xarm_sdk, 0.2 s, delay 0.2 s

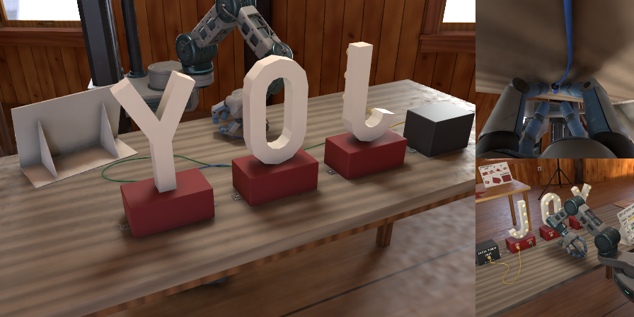R 229 -352 29, -46 54 -71, -86 -9 50, 35, tips 0 -27 157, 27 0 158, 0 27 157, -27 0 157. Base. Camera 58 -1667 599, 14 87 -47, 98 -17 -3
arm.set_servo_cartesian([228.8, -352.4, 29.3, 144.9, 30.2, -103.7])
arm.set_gripper_position(186)
arm.move_thumb(0.0, -27.1, 157.5)
arm.move_index(26.7, 0.0, 157.5)
arm.move_middle(0.0, 27.0, 157.3)
arm.move_ring(-27.3, 0.0, 157.2)
base.move(0.0, 0.0, 0.0)

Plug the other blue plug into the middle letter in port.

arm.set_servo_cartesian([229.4, -353.4, 25.1, 145.1, 30.1, -103.5])
arm.set_gripper_position(198)
arm.move_thumb(0.0, -29.6, 158.4)
arm.move_index(29.3, 0.0, 158.4)
arm.move_ring(-26.8, 0.0, 157.1)
